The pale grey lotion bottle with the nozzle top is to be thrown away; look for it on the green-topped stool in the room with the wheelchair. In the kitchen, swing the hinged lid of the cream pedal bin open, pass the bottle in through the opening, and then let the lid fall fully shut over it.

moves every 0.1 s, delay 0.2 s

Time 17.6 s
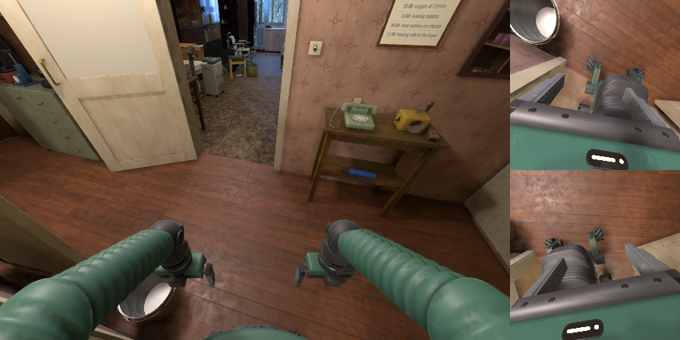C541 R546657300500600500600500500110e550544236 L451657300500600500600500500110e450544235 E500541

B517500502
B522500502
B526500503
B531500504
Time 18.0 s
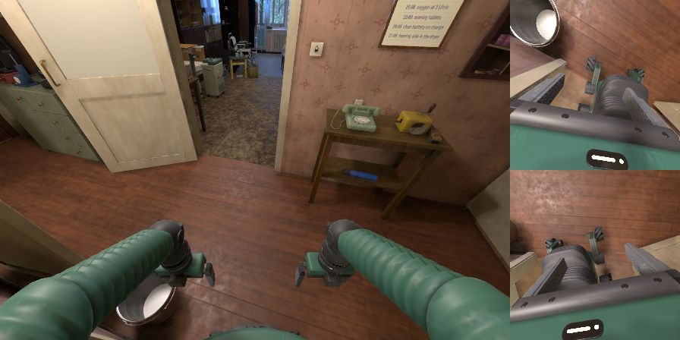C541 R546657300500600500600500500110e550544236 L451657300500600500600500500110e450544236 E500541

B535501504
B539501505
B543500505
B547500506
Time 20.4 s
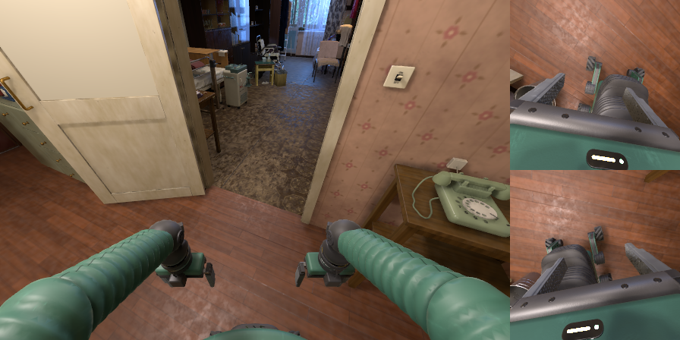C541 R546657300500600500600500500110e550544236 L451657300500600500600500500110e450544236 E500541

B567501508
B565501508
B562501507
B559501507
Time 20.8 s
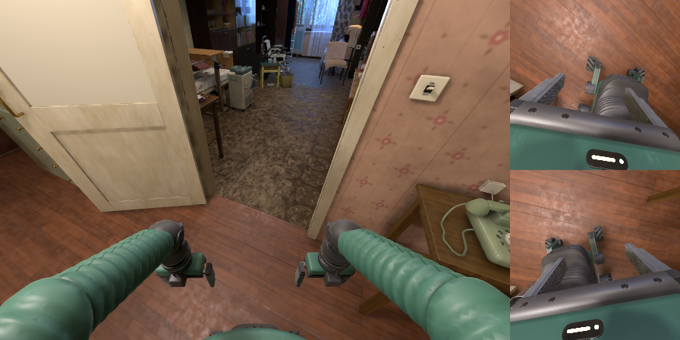C541 R546657300500600500600500500110e550544236 L451657300500600500600500500110e450544236 E500541

B556500507
B553500506
B549500506
B545501506
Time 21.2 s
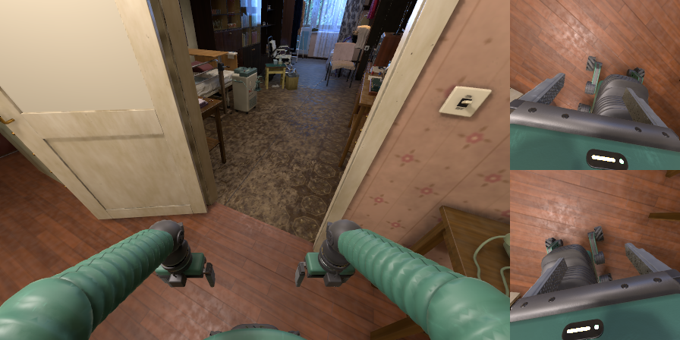C541 R546657300500600500600500500110e550544236 L451657300500600500600500500110e450544236 E500541

B542501505
B538500504
B533500504
B529500504
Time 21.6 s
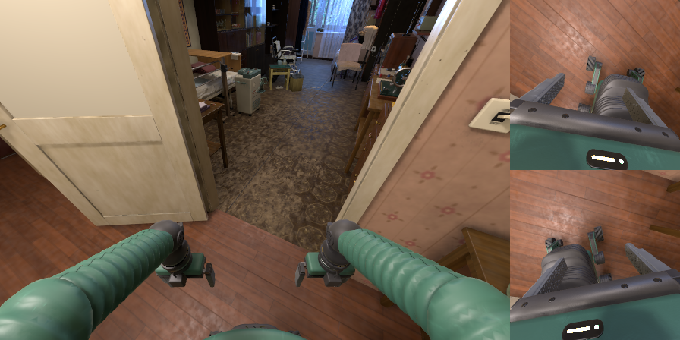C541 R546657300500600500600500500110e550544236 L451657300500600500600500500110e450544236 E500541

B525500503
B520500502
B516501502
B511500501
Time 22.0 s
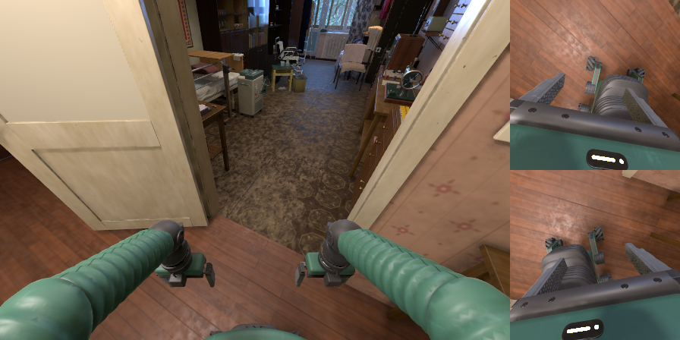C541 R546657300500600500600500500110e550544236 L451657300500600500600500500110e450544236 E500541

B506500501
B503500500
B504500499
B509501498
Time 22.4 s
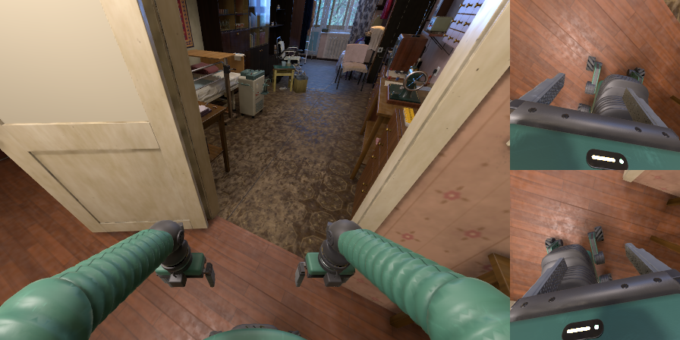C541 R546657300500600500600500500110e550544236 L451657300500600500600500500110e450544235 E500541

B515501498
B521501497
B527502496
B532503495
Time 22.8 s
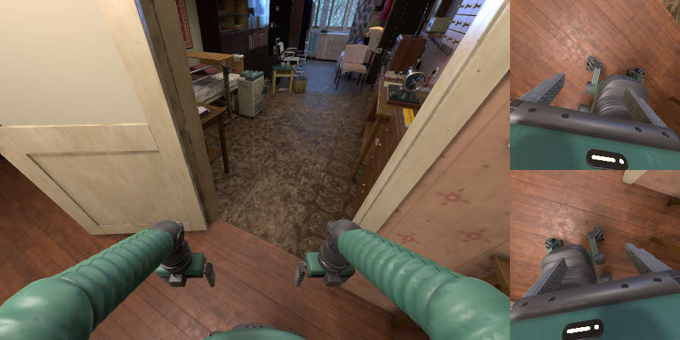C541 R546657300500600500600500500110e550544237 L451657300500600500600500500110e450544236 E500541

B537502494
B542502493
B547503493
B551504492
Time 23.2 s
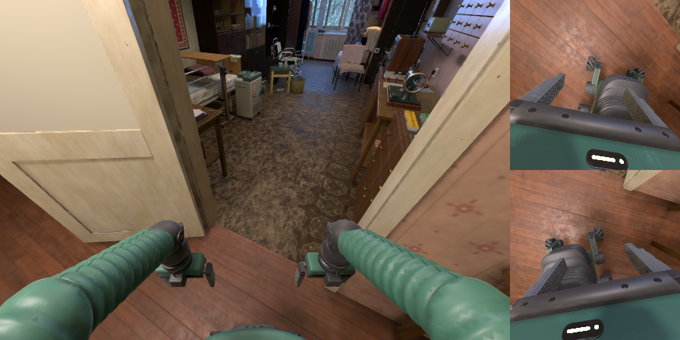C541 R546657300500600500600500500110e550544236 L451657300500600500600500500110e450544236 E500541

B555503491
B559503491
B562504491
B565504490
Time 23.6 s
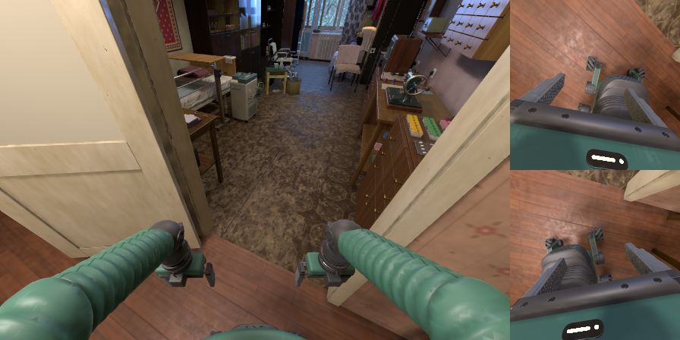C541 R546657300500600500600500500110e550544236 L451657300500600500600500500110e450544236 E500541

B567504489
B569504489
B571504489
B572504489
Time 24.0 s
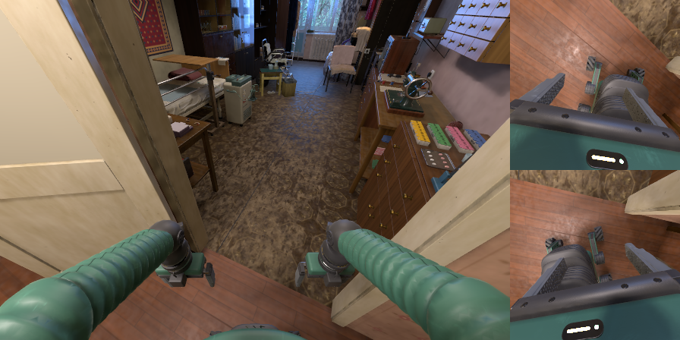C541 R546657300500600500600500500110e550544236 L451657300500600500600500500110e450544236 E500541

B573505489
B573505489
B573504489
B572504489
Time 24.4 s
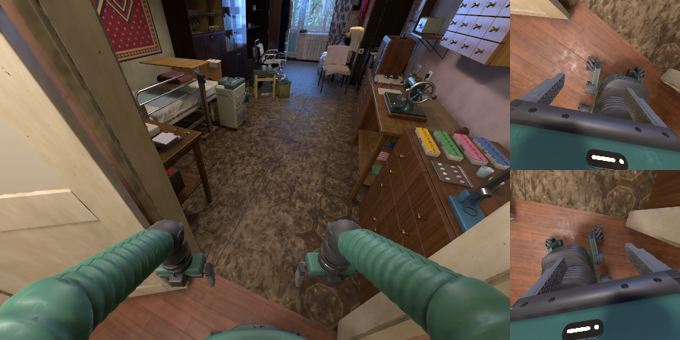C541 R546657300500600500600500500110e550544236 L451657300500600500600500500110e450544236 E500541

B571504489
B570504489
B568504489
B566504489
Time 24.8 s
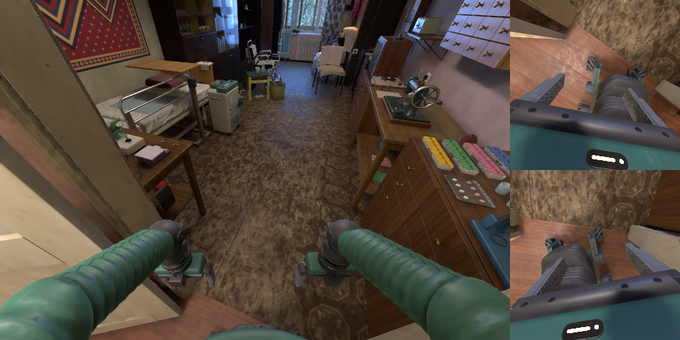C541 R546657300500600500600500500110e550544236 L451657300500600500600500500110e450544236 E500541

B563504490
B559504491
B556503492
B552503492
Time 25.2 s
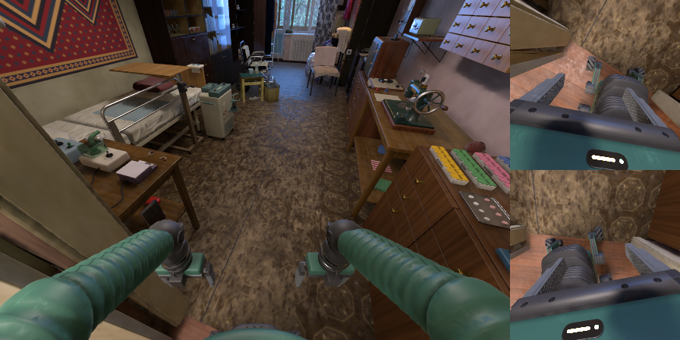C541 R546657300500600500600500500110e550544236 L451657300500600500600500500110e450544236 E500541

B548503492
B543503493
B538502494
B533502495
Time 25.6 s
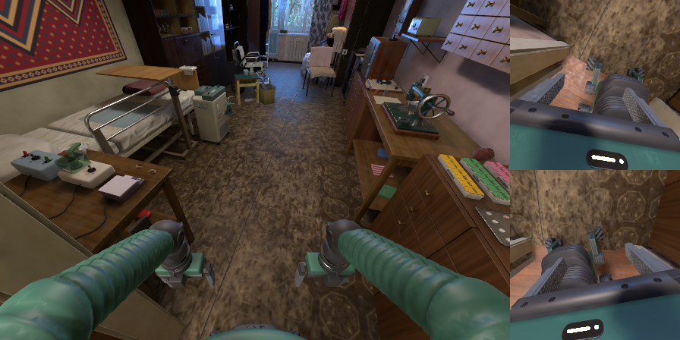C541 R546657300500600500600500500110e550544236 L451657300500600500600500500110e450544235 E500541

B528502496
B523502496
B517501497
B511501498
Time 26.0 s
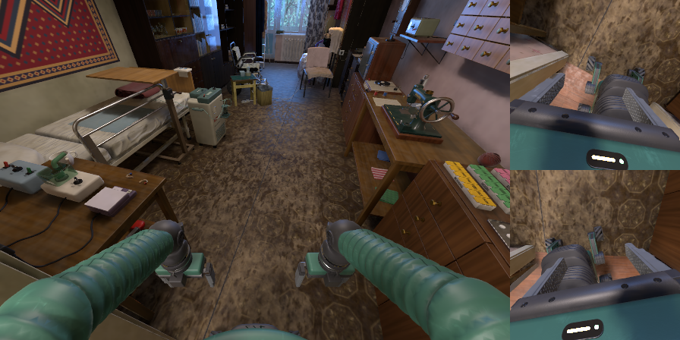C541 R546657300500600500600500500110e550544236 L451657300500600500600500500110e450544235 E500541

B506500499
B503500500
B506499500
B512499500
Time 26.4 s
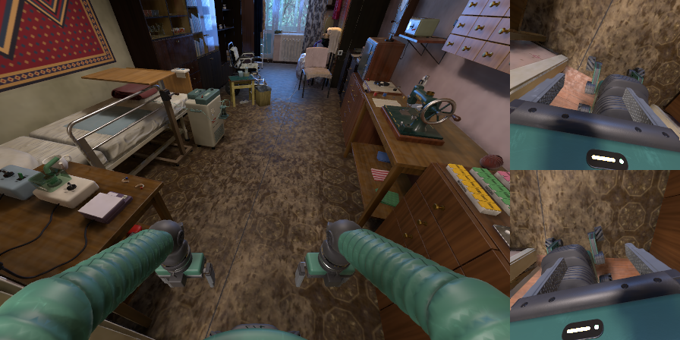C541 R546657300500600500600500500110e550544236 L451657300500600500600500500110e450544236 E500541

B519499500
B525499500
B531498500
B536497500
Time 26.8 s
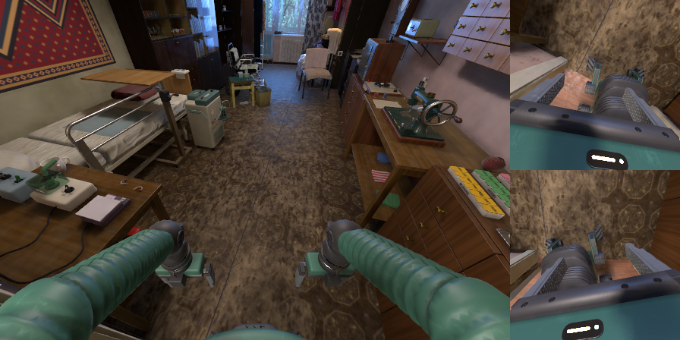C541 R546657300500600500600500500110e550544237 L451657300500600500600500500110e450544236 E500541

B541497500
B546497500
B551497500
B556497500
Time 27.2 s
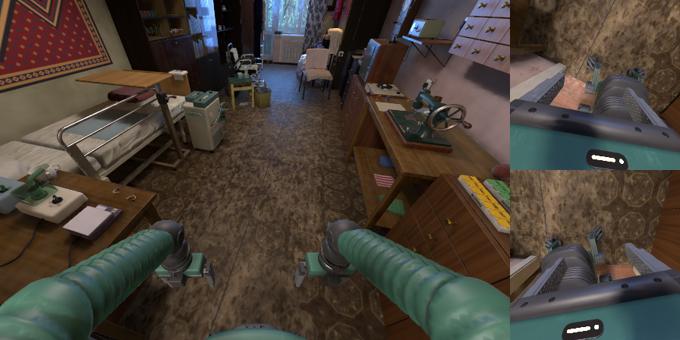C541 R546657300500600500600500500110e550544236 L451657300500600500600500500110e450544236 E500541

B559496500
B562496500
B566496500
B568495500
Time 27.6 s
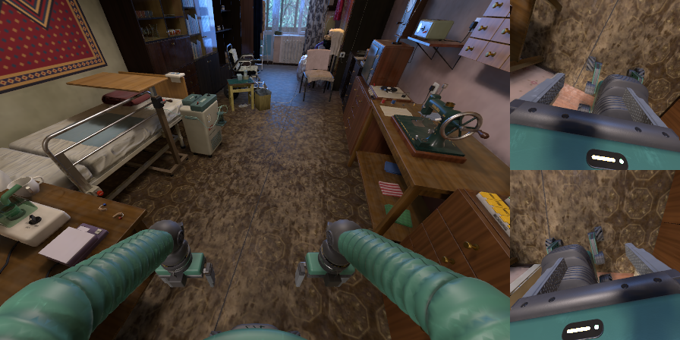C541 R546657300500600500600500500110e550544236 L451657300500600500600500500110e450544236 E500541

B570495499
B571495499
B572496500
B573496500
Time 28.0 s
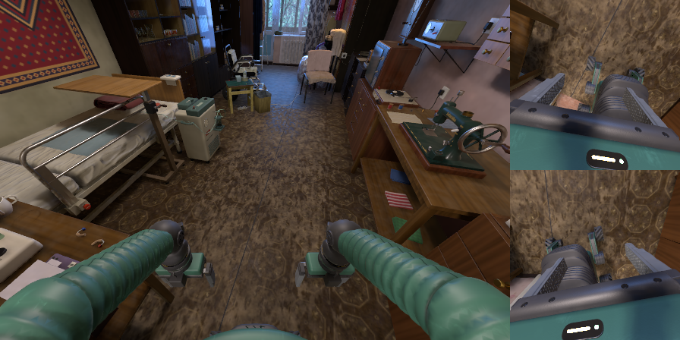C541 R546657300500600500600500500110e550544236 L451657300500600500600500500110e450544236 E500541

B573495500
B572495500
B570495500
B568496500
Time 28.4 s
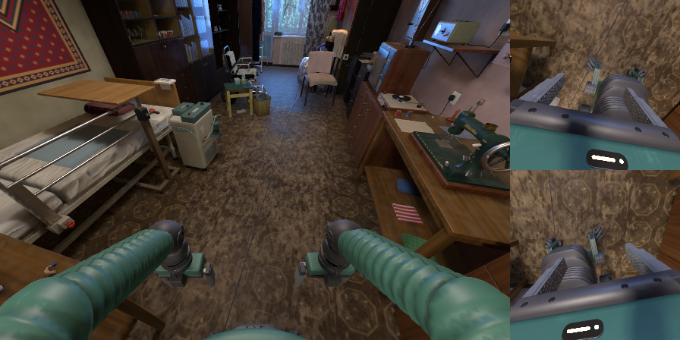C541 R546657300500600500600500500110e550544236 L451657300500600500600500500110e450544236 E500541

B566496500
B564496500
B560496500
B556496499
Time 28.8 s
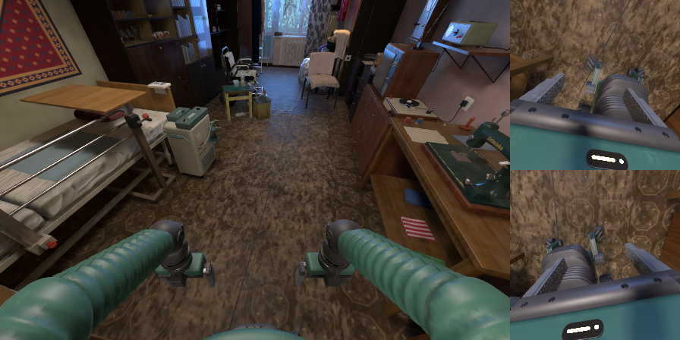C541 R546657300500600500600500500110e550544236 L451657300500600500600500500110e450544236 E500541

B552496499
B548497500
B543497500
B538498500
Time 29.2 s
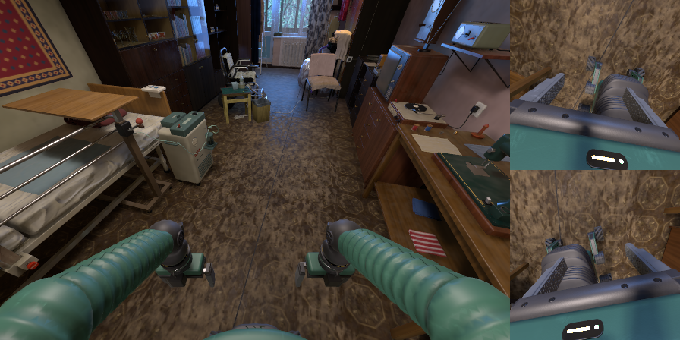C541 R546657300500600500600500500110e550544236 L451657300500600500600500500110e450544236 E500541

B532498500
B526498500
B520498500
B514499500
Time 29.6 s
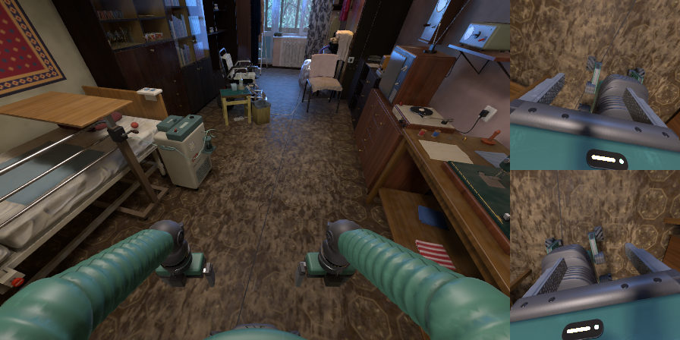C541 R546657300500600500600500500110e550544236 L451657300500600500600500500110e450544235 E500541

B508500500
B504500500
B504500500
B510499500
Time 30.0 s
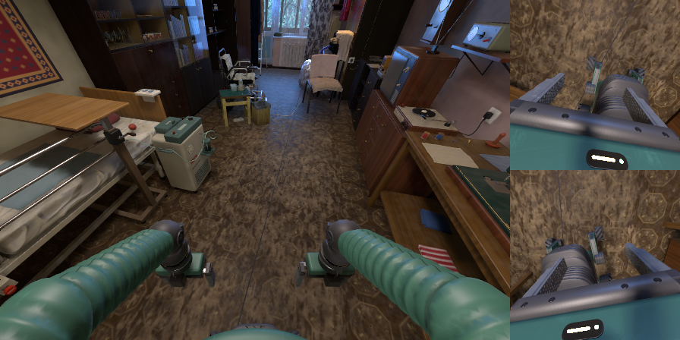C541 R546657300500600500600500500110e550544236 L451657300500600500600500500110e450544235 E500541

B517499500
B523498500
B529498499
B535498499
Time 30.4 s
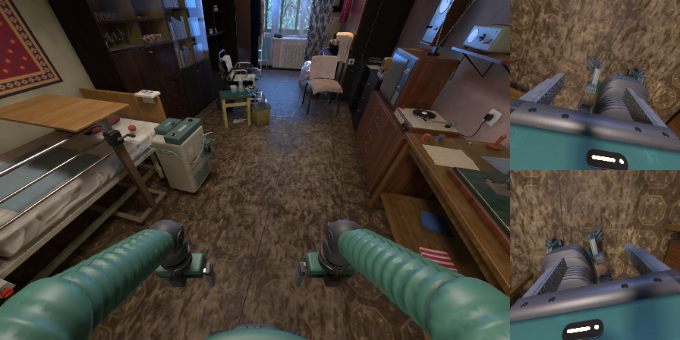C541 R546657301500600500600500500110e550544237 L451657300500600500600500500110e450544237 E500541

B541498499
B546497500
B550496500
B554496499
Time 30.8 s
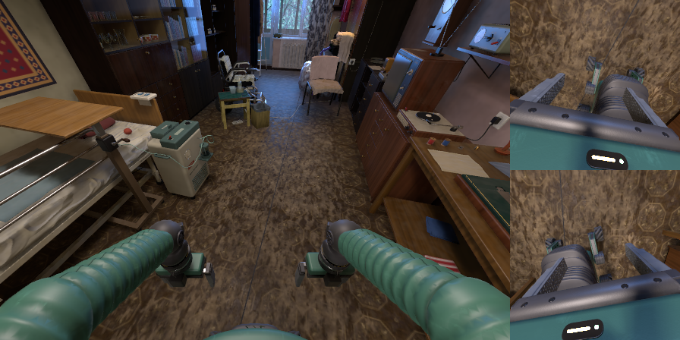C541 R546657300500600500600500500110e550544237 L451657300500600500600500500110e450544236 E500541

B558496499
B562496499
B565496499
B568496499
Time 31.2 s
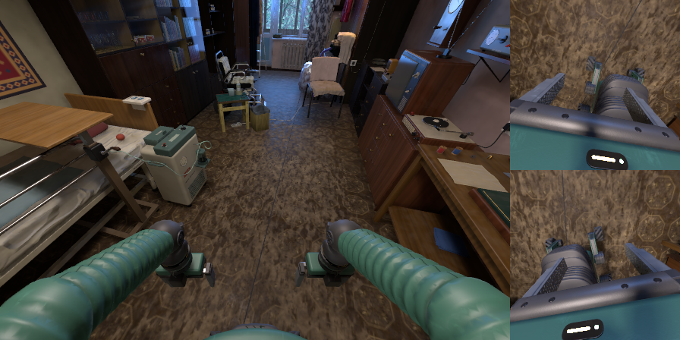C541 R546657300500600500600500500110e550544236 L451657300500600500600500500110e450544236 E500541

B570495499
B571495499
B572495499
B572495499
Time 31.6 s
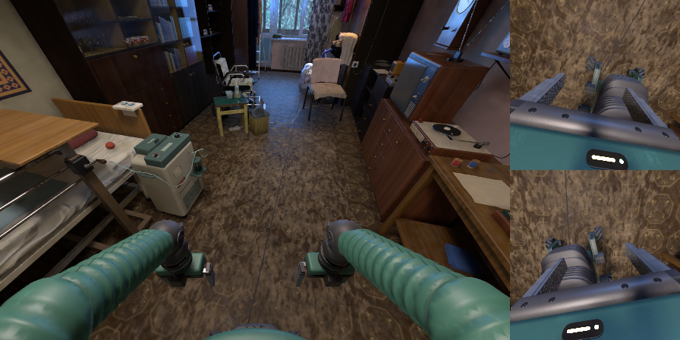C541 R546657300500600500600500500110e550544236 L451657300500600500600500500110e450544236 E500541

B572495499
B572495499
B571496499
B568496499
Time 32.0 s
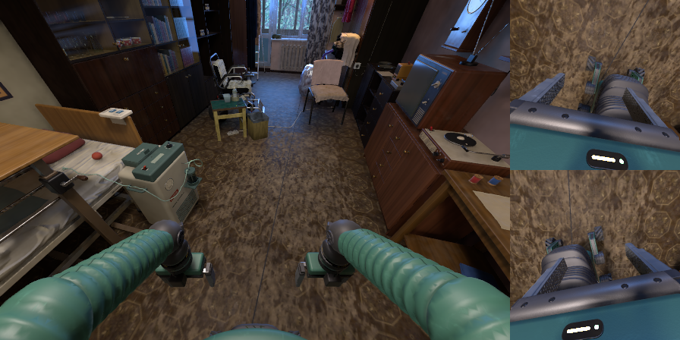C541 R546657300500600500600500500110e550544236 L451657300500600500600500500110e450544236 E500541

B566495498
B563495499
B560496499
B556497499
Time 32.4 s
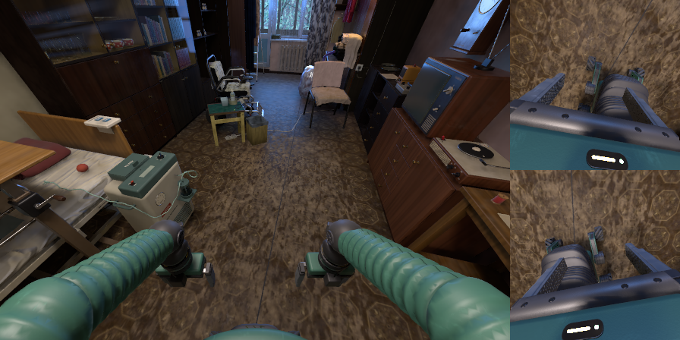C541 R546657300500600500600500500110e550544236 L451657300500600500600500500110e451544236 E500541

B552497499
B547497499
B542497499
B537497500
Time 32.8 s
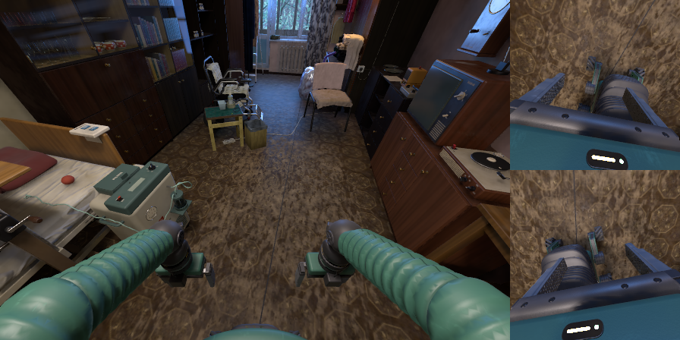C541 R546657300500600500600500500110e550544236 L451657300500600500600500500110e450544235 E500541

B531498500
B525498500
B519499500
B513499500
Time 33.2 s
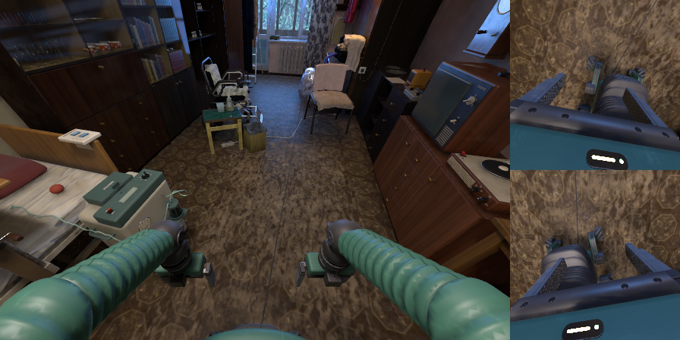C541 R546657300500600500600500500110e550544235 L451657300500600500600500500110e450544235 E500541

B507500499
hold
hold
hold
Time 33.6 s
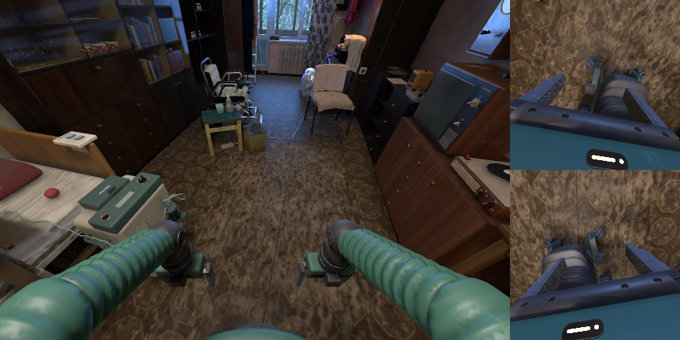C541 R546657300500600500600500500110e550544236 L451657300500600500600500500110e450544235 E500541

hold
hold
B501500500
B504500500
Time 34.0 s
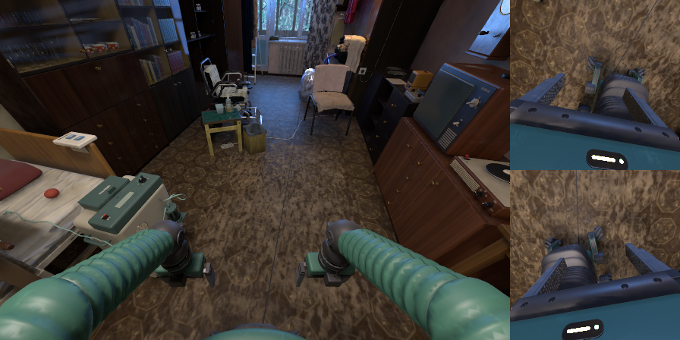C541 R546657300500600500600500500110e550544236 L451657300500600500600500500110e450544236 E500541

B508500500
B513500500
B518500500
B522500500
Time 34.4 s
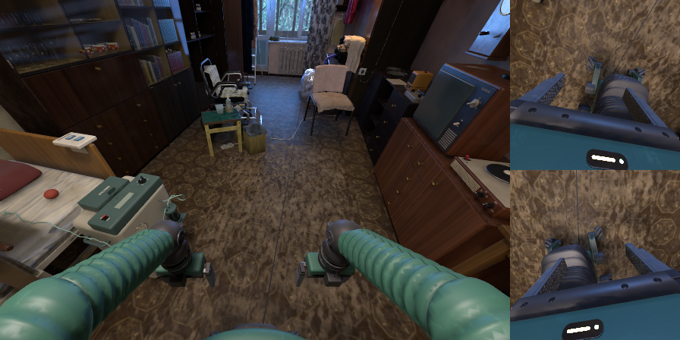C541 R546657300500600500600500500110e550544237 L451657300500600500600500500110e450544236 E500541

B526500501
B530500501
B535500500
B539500500
